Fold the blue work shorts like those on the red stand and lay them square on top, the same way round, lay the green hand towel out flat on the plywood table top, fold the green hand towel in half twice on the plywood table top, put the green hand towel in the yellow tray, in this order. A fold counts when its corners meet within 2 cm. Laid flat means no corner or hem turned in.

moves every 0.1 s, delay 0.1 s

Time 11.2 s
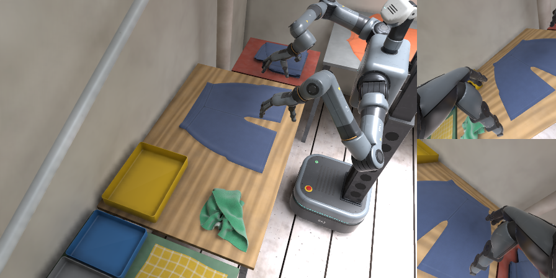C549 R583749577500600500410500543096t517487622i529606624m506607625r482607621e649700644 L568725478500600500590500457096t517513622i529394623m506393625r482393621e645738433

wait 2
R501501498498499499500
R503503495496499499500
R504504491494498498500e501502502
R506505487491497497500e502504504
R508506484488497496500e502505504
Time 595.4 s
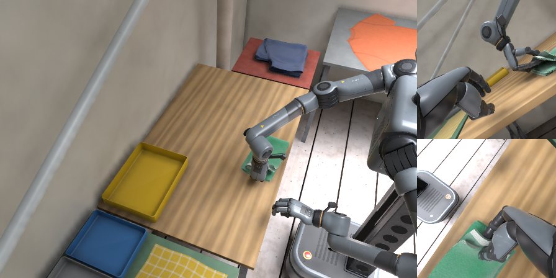C549 R561799463531573560467568435009t509513623i522535617m506543620r487548621e618718499 L570788408442577526570564469025t517474623i525432624m506432624r486433621e655719325

hold
R501499500t506511500i501512506m500505504
R501499501t508519500i501513506
R501499502
R501498502t503511500i500504502m500501501
R501498502t501509500
R500498502t501510500
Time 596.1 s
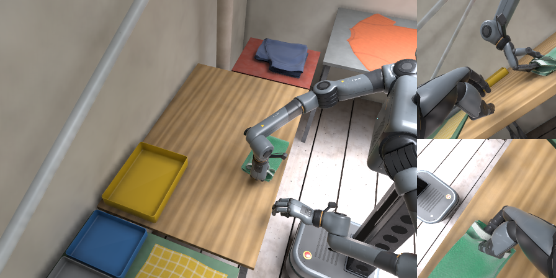C549 R562798463531573560467568435005t516527624i524549624m506548625r487548621e618718500 L570788408442577526570564469025t517474623i525432624m506432624r486433621e655719325

R501499502t501506499i500499500
R501499501t502517495i499492497m500495497
R501499501t503528490i499485493m500491495
Rt504534486i499483491m500489494
Ri499483492
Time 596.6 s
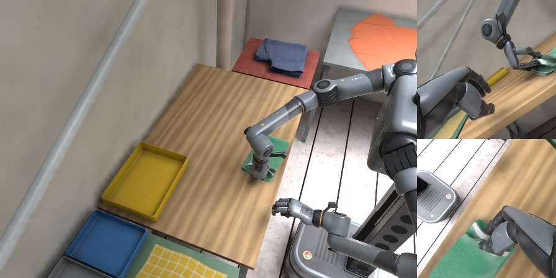C549 R562798464531573560467568435002t516530624i524548624m506549625r487548621e618718502 L570788408442577526570564469025t517474623i525432624m506432624r486433621e655719325

hold
hold
hold
R501496501501500500500
R502492503502500500500
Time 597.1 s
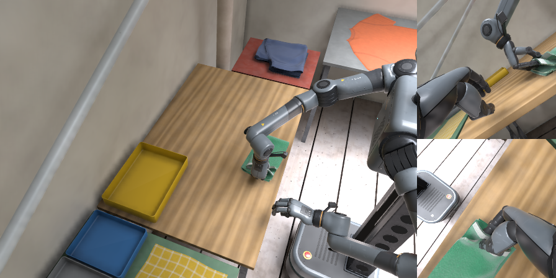C549 R562797464531573561467568435001t516531624i523547624m506549625r487548621e618718502 L570788408442577526570564469025t517474623i525432624m506432624r486433621e655719325

R503488505503499500500
R504485507504498500500
R505482509
R505480510501499501500
R506479511500499501500e500487522
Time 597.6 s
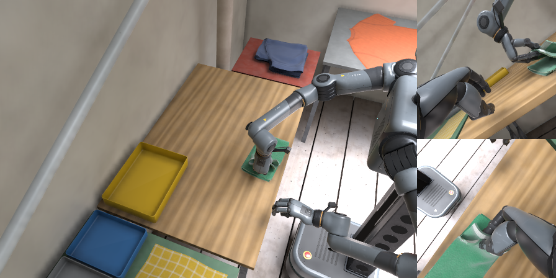C549 R564789468530570565468571438001t516531624i523547624m506549625r487548621e617715507 L570788408442577526570564469025t517474623i525432624m506432624r486433621e655719325

R506479512499499502500
R506480512498499502500
R506480512498499502500
R506480513497500501500
R507481514497500502500
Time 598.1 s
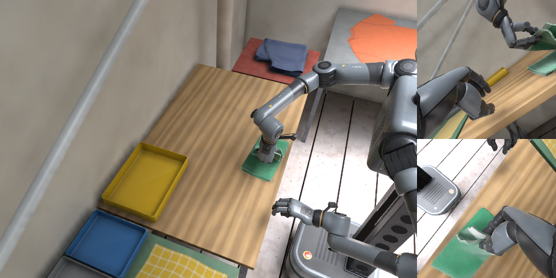C549 R567778474525573563466568435001t516531624i523547624m506549625r487548621e619709520 L570788408442577526570564469025t517474623i525432624m506432624r486433621e655719325

R507481514496500502500
R507481515494500502500
R507482516494500503500
R507483516494500503500
R508483517494500503500
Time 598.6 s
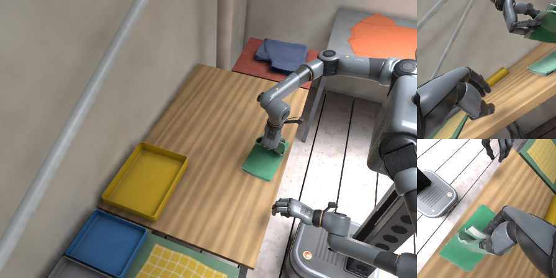C549 R571769482521580556463559429001t516531624i523547624m506549625r487548621e626705534 L570788408442577526570564469025t517474623i525432624m506432624r486433621e655719325

R508483517493500503500
R508484518492500503500
R508485519491501502500
R508485520491501502500t504533487
R508486519491501503500
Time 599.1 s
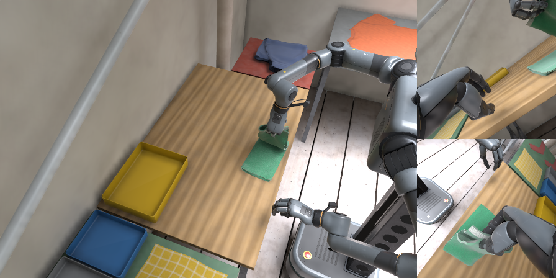C549 R575760491516589543459546421001t516531624i523547624m506550625r487548621e637703548 L570788408442577526570564469025t517474623i525432624m506432624r486433621e655719325

R509487520490500503500
R509488520490500503500m500489494
R509489521490501503500
R509490522489501504500
R509492523488500504500
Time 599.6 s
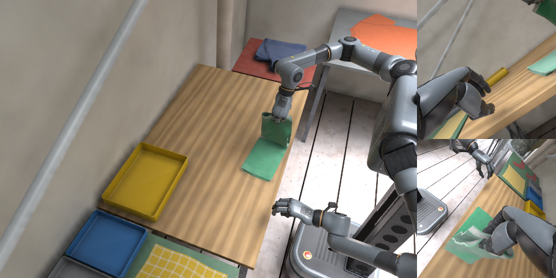C549 R580754501510596526456527415001t516531624i523547624m506550626r487548621e653704558 L570788408442577526570564469025t517474623i525432624m506432624r486433621e655719325

R510493523489500503500
R509494521490500503500
R508495518491500503500
R506497514493501502500
R505498511495501501500
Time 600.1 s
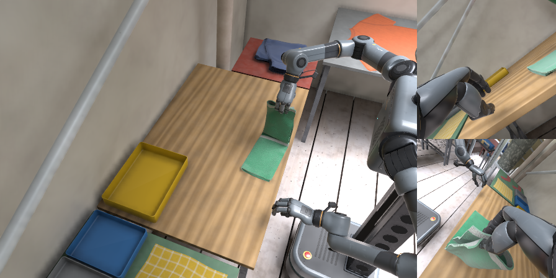C549 R585751511503600507454507411001t516532624i524547624m506550626r487548621e670706564 L570788408442577526570564469025t517474623i525432624m506432624r486433621e655719325

R502499506497500501500
hold
R500500499
hold
hold
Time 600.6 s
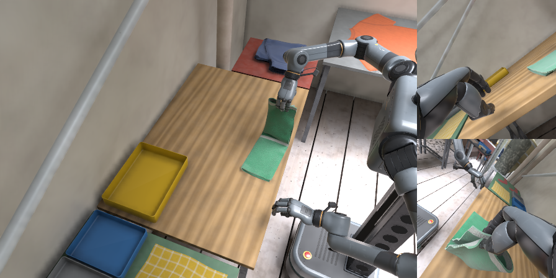C549 R586750513502600503454504411001t516532624i524548624m506550626r487548621e674706564 L570788408442577526570564469025t517474623i525432624m506432624r486433621e655720325

hold
hold
hold
R500500500
hold
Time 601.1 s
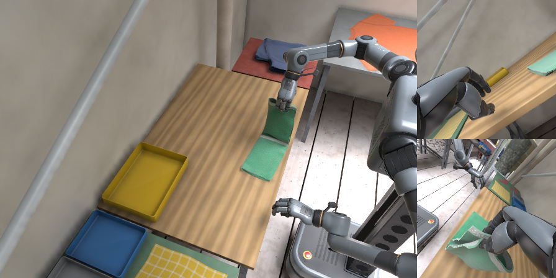C549 R586750513502600503454504411001t516532624i524548624m506550626r487548621e674706564 L570788408442577526570564469025t517474623i525432624m506432624r486433621e655720325

hold
hold
hold
R502501504498500501500
R504502508497500502500
R506504513495500502500
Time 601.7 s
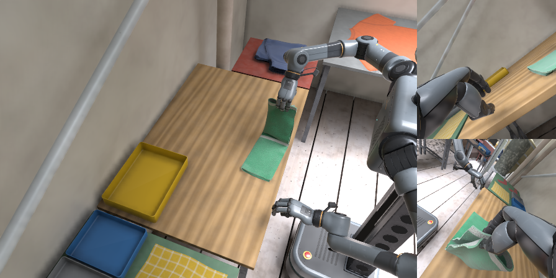C549 R586751514501600502454502411001t516532624i524548624m506550626r487548621e675707564 L570788408442577526570564469025t517474623i525432624m506432624r486433621e655720325

R508506517494500503500
R508508520493500504500
R509509522492500504500
R509511522491500504500
R509512521492500504500
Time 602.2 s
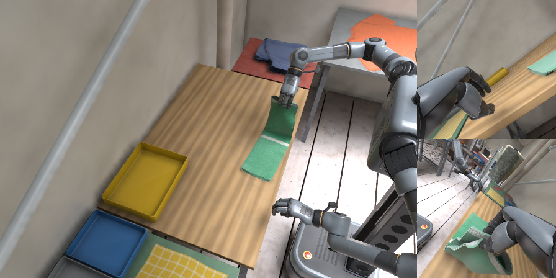C549 R591754523494599489454487412001t516532624i524548624m506550626r487548621e685709565 L570788408442577526570564469025t517474623i525432624m506432624r486433621e655719325

R508513521493500503500
R507513520493500503500
R507514519493500503500
R507515519494500503500
R507516519494500503500
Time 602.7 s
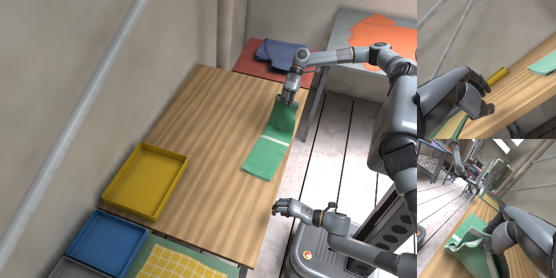C549 R595761533487596475456472415001t516532624i524548624m506550626r487548621e693714563 L570788408442577526570564469025t517474623i525432624m506432624r486433621e655719325

R507516518494500503500
R506516518495500502500
R506517518495500502500
R506517517495500502500
R506517516496500502500
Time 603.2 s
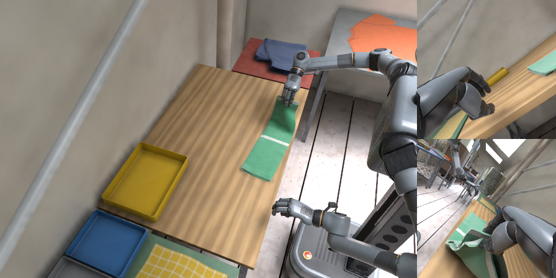C549 R598770543482592465458461418001t516532624i524548624m506550626r487548621e695720561 L570788408442577526570564469025t517474623i525432624m506432624r486433621e655719325

R505518516496500502500
R505519516495500502500
R505518516495500502500
R505518516496500502500
R505518515497500502500
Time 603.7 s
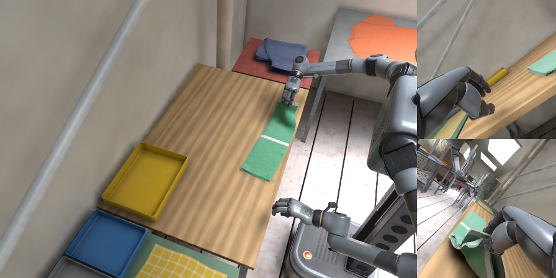C549 R601779551478588457460452422001t516532624i524548624m506550626r487548621e693726558 L570788408442577526570564469025t517474623i525432624m506432624r486433621e655719325

R506518515497500502500
R505517513497500502500
R504516512498500501500
R503512509498500501500
R502509506
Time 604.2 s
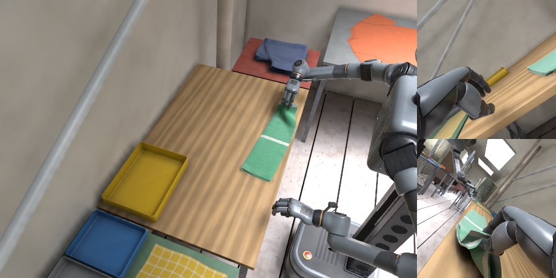C549 R604788559475584452461446425001t516532624i524548624m506550626r487548621e688731556 L570788408442577526570564469025t517474623i525432624m506432624r486433621e655720325

hold
R500501501
hold
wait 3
R500501501
R498501502499499500500
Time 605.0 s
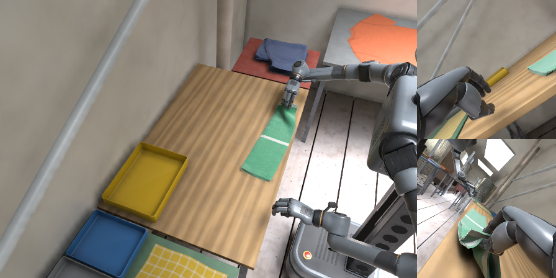C549 R604790560475584452461446425001t516532624i524548624m506550626r487548621e686732555 L570788408442577526570564469025t517474623i525432624m506432624r486433621e655720325

R496502504
R495503505499499500500
R496505506499499501500
R497506506499499501500
R499507505498499501500
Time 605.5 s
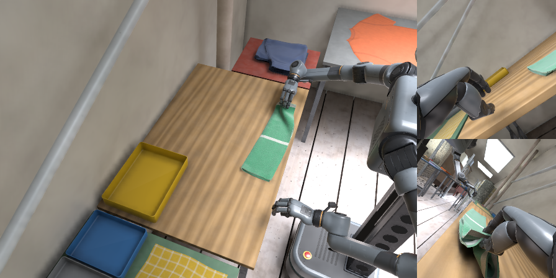C549 R602792562475583450463444426001t516532624i524548624m506550626r487548621e679733554 L570788408442577526570564469025t517474623i525432624m506432624r486433621e655720325

R501507504498500501500
R503508503498500501500
R504508502498500501500
R505507501
R506506500499500500500
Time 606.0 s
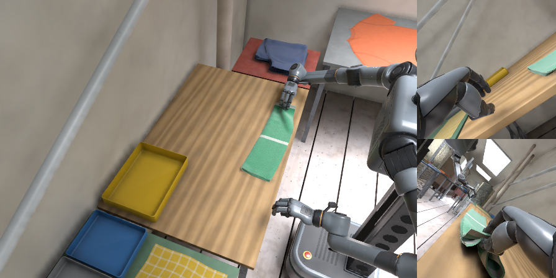C549 R603796564474580446465440428001t516532624i524548624m506550626r487548621e672735551 L570788408442577526570564469025t517474623i525432624m506432624r486433621e655720325

R508506500498501500500
R509505499
R509505499
R508505499500501501500
R507504498
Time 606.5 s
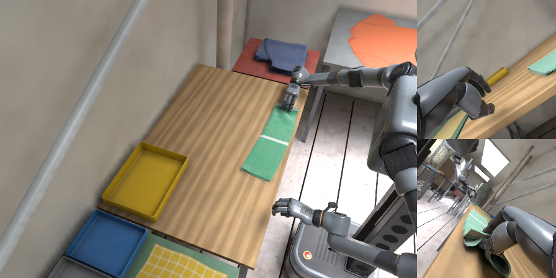C549 R608799564473579445464439429001t516532624i524548624m506550626r487548621e674737551 L570788408442577526570564469025t517474623i525432624m506432624r486433621e655720325

R507504498499500500500
R505503499
R503502499
hold
hold
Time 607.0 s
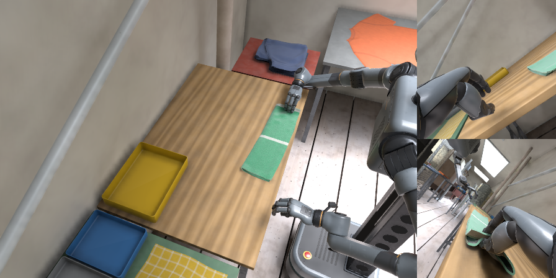C549 R610800563472579445464438430001t516532624i524548624m506550626r487548621e677738550 L570788408442577526570564469025t517474623i525432624m506432624r486433621e655720325

hold
Rt504529488i499486493m500491494r500501500
R500500499t502516494i500499498m500501497r499508500
Rt501501499i501513500m500513500r499515500
R500499499t501494500i502516500m500516500r499516500
Rt501491501i501515500m500513499
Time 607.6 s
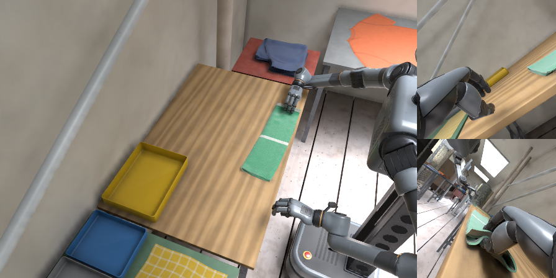C549 R610800562472579445464438430007t516534623i524556624m506559625r486558621e677738551 L570788408442577526570564469025t517474623i525432624m506432624r486433621e655720325

R499499499t500493501i501509500m500506499r499506500
R499499499t500498500i500502500m500501499
Rm500499500
R500499500
hold
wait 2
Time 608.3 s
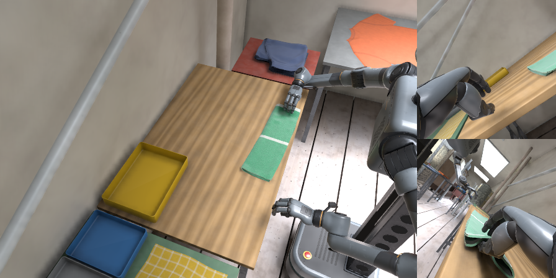C549 R610800562472579445464438430023t517527624i525567624m506567625r486567621e678738551 L570788408442577526570564469025t517474623i525432624m506432624r486433621e655720325

R501500501
R501500503501501500500
R502500504501503500500
R503500505500503500500
R504499506500504500500
R504499506500506501500
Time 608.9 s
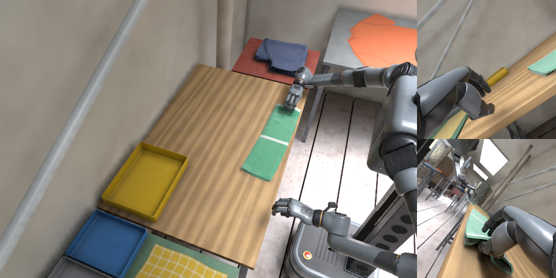C549 R611800564471579446462439431023t517527624i525567624m506567625r486567621e680738551 L570788408442577526570564469025t517474623i525432624m506432624r486433621e655720325

R505500506500507500500
R506500506500507500500
R506499506500507500500
R506498505500507500500
R506498504500508500500
